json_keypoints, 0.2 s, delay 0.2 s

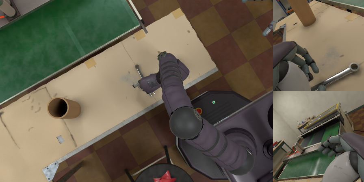R 484 -65 475, 3 95 -31, 100 -4 0, 114, tips 15 -24 137, 21 109 141, 4 109 141, -13 110 136, -28 111 118. L 527 322 21, 18 4 -98, -4 -100 -5, 14, tips 15 -20 122, 16 -64 123, 6 -35 80, -9 -33 70, -22 -32 63. Camera 396 454 1420, 7 -5 -100, -50 -86 1
{"right": {"points": [480.3, -179.3, 512.1, 417.2, -63.0, 475.0, 551.3, -67.7, 474.7], "thumb": [15.1, -24.4, 137.4], "index": [21.1, 109.2, 140.6], "middle": [3.9, 109.5, 140.5], "ring": [-12.6, 110.0, 135.9], "little": [-28.1, 111.1, 118.2]}, "left": {"points": [505.9, 316.7, 138.9, 526.3, 304.8, 20.0, 527.6, 338.8, 21.7], "thumb": [15.2, -20.4, 121.9], "index": [15.6, -63.9, 122.5], "middle": [6.5, -35.0, 80.3], "ring": [-9.1, -32.6, 69.7], "little": [-22.3, -31.5, 62.6]}}

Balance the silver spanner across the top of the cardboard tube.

{"right": {"points": [480.4, -179.3, 512.1, 417.3, -63.0, 474.8, 551.4, -67.7, 474.7]}, "left": {"points": [505.3, 316.2, 113.9, 525.8, 304.6, -5.0, 527.2, 338.1, -3.2], "thumb": [15.2, -19.9, 121.8], "index": [15.5, -63.7, 122.1], "middle": [6.5, -34.7, 80.1], "ring": [-9.0, -32.2, 70.1], "little": [-21.8, -31.9, 62.5]}}
